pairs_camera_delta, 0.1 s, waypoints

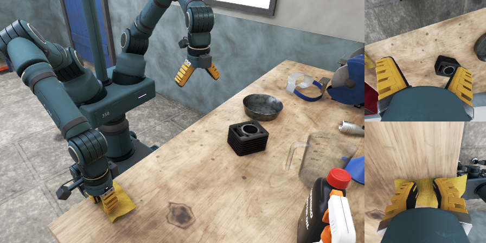R -215 220 720, 1 82 57, -77 -35 53, 32. L 50 -130 860, 0 82 58, 91 -24 34, 87. Camera 1517, 1 -82 -58

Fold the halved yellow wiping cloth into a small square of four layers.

R: position x=-5 y=-21 z=+0 rotation rx=-4.2 ry=+2.3 rz=-4.0 grip=+3 | L: position x=+0 y=-1 z=+0
